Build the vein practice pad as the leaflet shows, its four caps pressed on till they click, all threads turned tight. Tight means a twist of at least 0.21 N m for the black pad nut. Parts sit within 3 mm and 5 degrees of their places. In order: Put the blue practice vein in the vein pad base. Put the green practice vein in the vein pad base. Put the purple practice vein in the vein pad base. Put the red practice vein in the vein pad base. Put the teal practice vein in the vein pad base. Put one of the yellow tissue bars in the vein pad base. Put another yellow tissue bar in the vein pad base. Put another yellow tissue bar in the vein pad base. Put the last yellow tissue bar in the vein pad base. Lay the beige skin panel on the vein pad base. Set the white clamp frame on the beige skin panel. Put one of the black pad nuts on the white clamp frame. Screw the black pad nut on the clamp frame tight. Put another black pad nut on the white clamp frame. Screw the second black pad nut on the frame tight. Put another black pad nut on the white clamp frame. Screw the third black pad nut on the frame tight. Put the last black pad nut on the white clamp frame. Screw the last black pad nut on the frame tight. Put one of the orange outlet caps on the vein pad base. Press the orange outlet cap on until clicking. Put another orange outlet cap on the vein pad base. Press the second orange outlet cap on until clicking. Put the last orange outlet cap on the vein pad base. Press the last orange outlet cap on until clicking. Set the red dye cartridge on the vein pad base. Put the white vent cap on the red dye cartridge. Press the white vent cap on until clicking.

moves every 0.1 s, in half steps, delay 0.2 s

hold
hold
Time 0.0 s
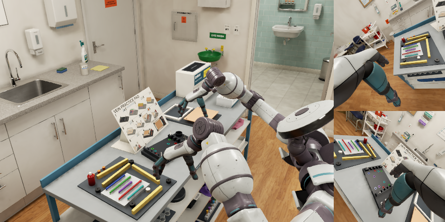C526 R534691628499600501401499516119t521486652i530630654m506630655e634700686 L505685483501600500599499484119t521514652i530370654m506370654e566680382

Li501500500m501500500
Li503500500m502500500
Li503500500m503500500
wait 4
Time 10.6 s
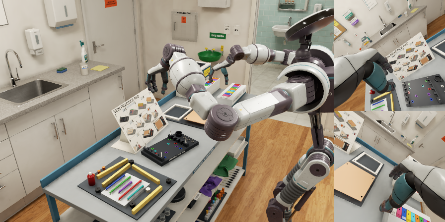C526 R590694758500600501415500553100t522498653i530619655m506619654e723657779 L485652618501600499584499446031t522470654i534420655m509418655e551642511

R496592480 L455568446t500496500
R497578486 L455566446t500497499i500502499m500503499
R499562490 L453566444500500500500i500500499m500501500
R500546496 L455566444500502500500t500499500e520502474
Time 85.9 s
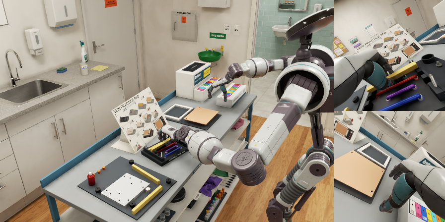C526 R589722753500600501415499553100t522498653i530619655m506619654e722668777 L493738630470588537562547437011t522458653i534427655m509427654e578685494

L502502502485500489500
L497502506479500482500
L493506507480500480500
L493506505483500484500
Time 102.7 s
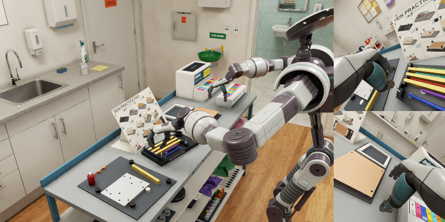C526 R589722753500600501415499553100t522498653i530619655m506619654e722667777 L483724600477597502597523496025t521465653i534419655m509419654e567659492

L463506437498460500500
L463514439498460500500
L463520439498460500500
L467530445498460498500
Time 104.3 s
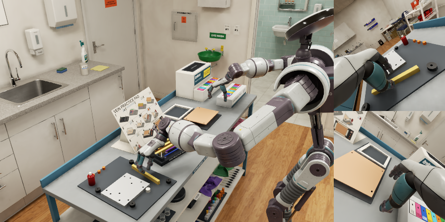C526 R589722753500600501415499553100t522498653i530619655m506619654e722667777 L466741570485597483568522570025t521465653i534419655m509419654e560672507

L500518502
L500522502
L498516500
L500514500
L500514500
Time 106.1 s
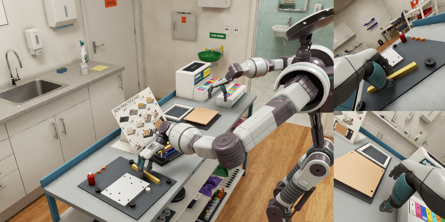C526 R589722753500600501415499553100t522498653i530619655m506619654e722667777 L466747571485597483568522570013t521460654i534427655m509427655e560674508

hold
hold
L500486500
L500468500500502500500
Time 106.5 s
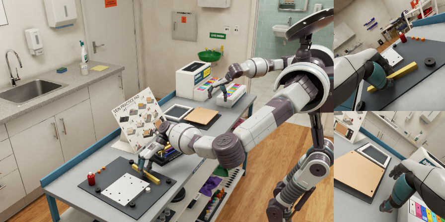C526 R589722753500600501415499553100t522498653i530619655m506619654e722667777 L466747571485597484568522570011t521458653i534428655m509427654e560674508

L500450500500512502500
L502440498500524504500e514454459
L504426496501534506500
L504414496501536506500
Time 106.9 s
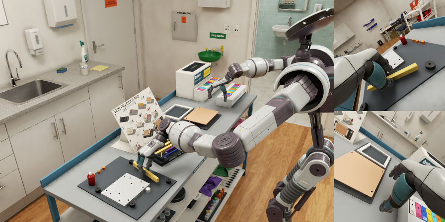C526 R589722753500600501415499553100t522498653i530619655m506619654e722667777 L466741571484597484570523568011t521458653i534429655m509426654e560672506

L506408501501538506500
L507406507503538506500
L515406517503538506500
L525414530503538506500
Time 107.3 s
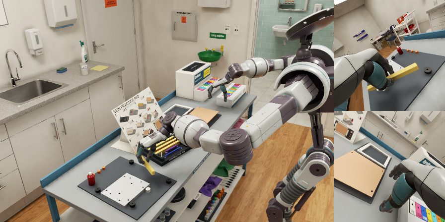C526 R589722753500600501415499553100t522498653i530619655m506619654e722667777 L467725571477597489583526550011t521458653i534429655m509426654e565661495

L540430548503538506500
L549446559503536506500
L554468569503536506500t503487496i498507498m499505498
L556484573501538506500
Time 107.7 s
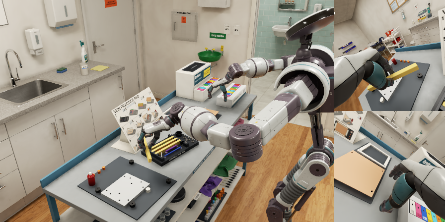C526 R589722753500600501415499553100t522498653i530619655m506619654e722667777 L471708577470596497592529527011t521458653i534429655m509426654e571651486

L560496576501538506500
L560500576503538506500
L560504576503538506500
L560506574503538506500e502496498
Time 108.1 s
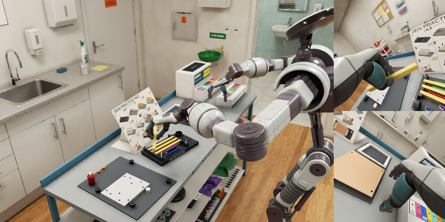C526 R589722753500600501415499553100t522498653i530619655m506619654e722667777 L482703592466594506594533503010t521458653i534428655m509426654e574648484

L558514573503538506500e500502500
L556526571503538506500e498506504
L549548563502538504500
L540564552501538506500
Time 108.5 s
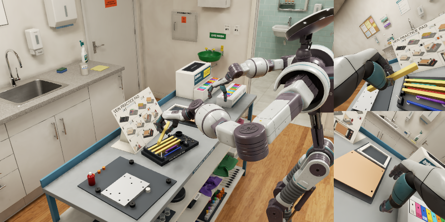C526 R589722753500600501415499553100t522498653i530619655m506619654e722667777 L494704607465592517590538479010t521458653i534428655m509427654e574648483

L527582535503538506500
L518588522503538506500
L507582509504538504500
L502574502502536504500
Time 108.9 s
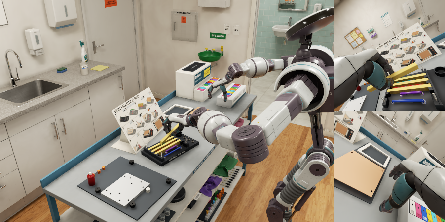C526 R589722753500600501415499553100t522498653i530619655m506619654e722667777 L503716618466590526580542457010t521458653i534428655m509427654e574652484

L500560496502528504500
L500548496502518502500
L500528498
L498512500
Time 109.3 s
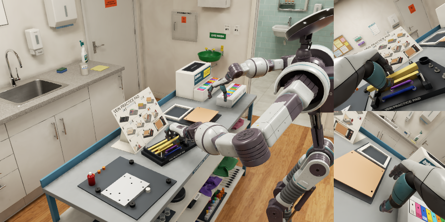C526 R589722753500600501415499553100t522498653i530619655m506619654e722667777 L504729620470589534567545441010t521458653i534428655m509427654e575655484

L500502500500500500500
hold
hold
L498506502500498496500
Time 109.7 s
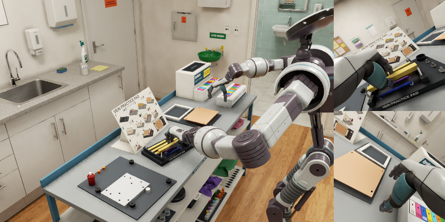C526 R589722753500600501415499553100t522498653i530619655m506619654e722667777 L504734620471588537563546438010t521458653i534428655m509427654e575656484

L496510502501494492500
L496514502
L498514500
L498512498498500502500
L498508498496500504500
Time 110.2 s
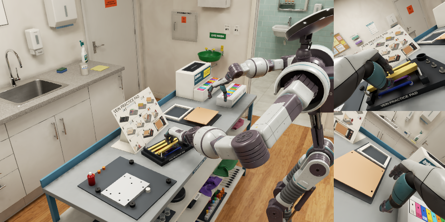C526 R589722753500600501415499553100t522498653i530619655m506619654e722667777 L503735620473589536567544440010t521458653i534428655m509427654e575657485

L500506498495500506500
L502506500493500505500
L502504500490500497500
L500502502485500489500
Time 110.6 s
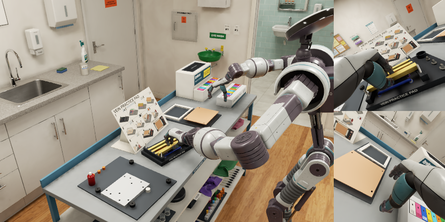C526 R589722753500600501415499553100t522498653i530619655m506619654e722667777 L503737619471590534566544439010t521458653i534428655m509427654e574659485

L495502506481500482500
L493504507480500480500
L495508508483500484500
L495510506489500489500
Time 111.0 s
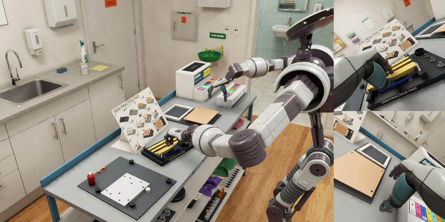C526 R589722753500600501415499553100t522498653i530619655m506619654e722667777 L503738620476594526568535435010t521458653i534428655m509427654e572657487

L498508502
hold
L500500500
hold
